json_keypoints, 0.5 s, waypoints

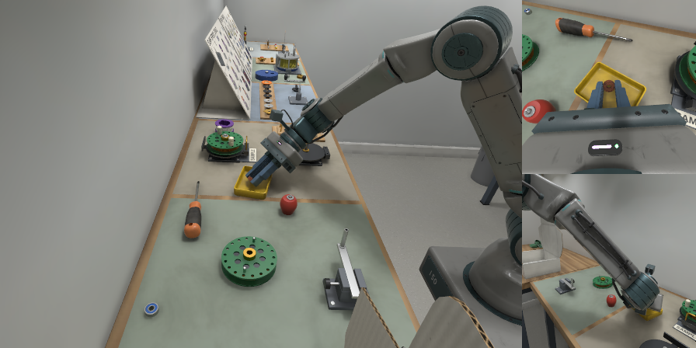R 600 -247 884, 69 33 -65, 43 -90 -1, 20. Camera 615 439 1348, -4 -83 -55, -100 1 6
{"arm": {"points": [517.7, -286.8, 961.5, 591.4, -228.4, 884.2, 608.9, -264.8, 884.0]}}

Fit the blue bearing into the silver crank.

{"arm": {"points": [515.8, -287.5, 972.3, 586.2, -222.4, 895.0, 610.2, -272.3, 894.7]}}
